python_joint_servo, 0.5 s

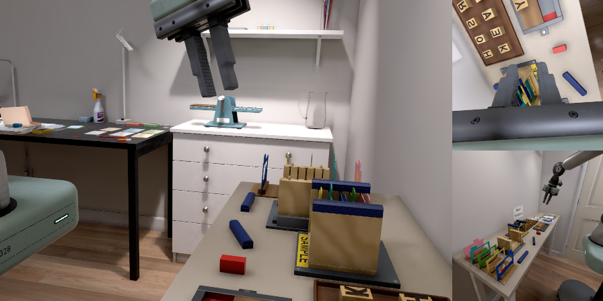R joints -1 -4 0 119 -10 48 -65, 462 -24 272, 31 -13 -94, -90 29 -33, 22. Torso joints 488. Base. Camera 571 -494 286, -20 96 -19, 98 21 3
arm.servo_j([-0.020, -0.072, -0.008, 2.077, -0.181, 0.831, -1.137])
arm.gripper.move(0.022)
torso.move(0.488)
base.move(0.000, 0.000, 0.000)

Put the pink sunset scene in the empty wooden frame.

arm.servo_j([-0.072, 0.049, 0.065, 1.989, -0.068, 0.754, -0.545])
